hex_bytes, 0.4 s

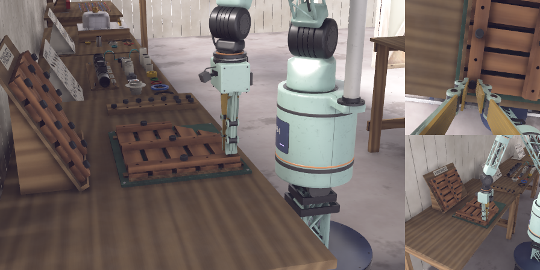R 69 539 1465, 0 100 0, -23 0 97, 20. Base. Camera 613, 0 33 94, 100 1 0

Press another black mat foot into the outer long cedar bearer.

8007FF88B800800800FFF800800800
